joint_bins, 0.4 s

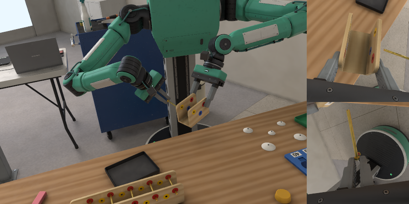R joints 45 45 -42 109 -80 93 -151, 491 -164 904, -26 57 -77, 33 -70 -63, 8. L joints 90 26 -96 108 -113 53 -142, 586 -56 928, 36 -48 -80, -80 -60 0, 60. Torso joints 577. Camera 1406 -256 1392, -88 4 -47, 10 99 -10

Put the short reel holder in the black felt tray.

126 126 127 137 130 127 128 0 129 134 128 132 147 121 94 115 128
